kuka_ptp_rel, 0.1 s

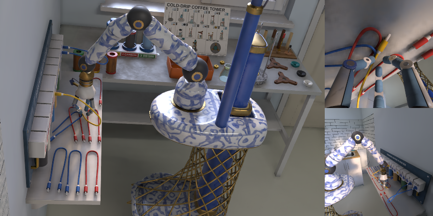R joints 1 45 -9 104 16 33 143, 516 -57 27, 0 4 -100, -96 -26 -1, 22, tips 0 -19 146, 16 10 146, -16 9 146. Torso joints 562. Base. Camera 508 1518 1253, -17 -79 -59, -98 11 14

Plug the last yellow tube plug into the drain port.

PTP_REL {A1 0.11, A2 0.49, A3 0.10, A4 -0.11, A5 0.15, A6 -0.37, A7 -0.17}
GRIP(18.9)
SET_thumb({thumb_x 0.0, thumb_y 2.2, thumb_z -0.1})
SET_index({index_x -1.8, index_y -1.0, index_z 0.0})
SET_middle({middle_x 2.7, middle_y -0.7, middle_z -0.1})
